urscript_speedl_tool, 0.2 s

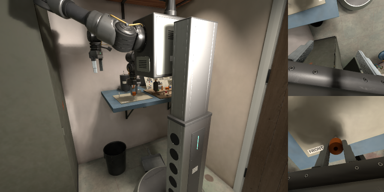R -91 291 1082, 0 100 0, 94 0 35, 32. L -304 80 905, 0 100 0, 0 0 -100, 110. Base. Camera 356, -1 28 96, 100 3 0

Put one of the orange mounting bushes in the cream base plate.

speedl(in_tool([-0.001, -0.001, 0.075, 0.00, 0.00, 0.00]), a=5) # right
rq_move(192) # right
speedl(in_tool([0.000, 0.000, 0.000, 0.00, 0.00, 0.00]), a=5) # left
rq_move(0) # left
set_base([0.000, 0.000, 0.00])
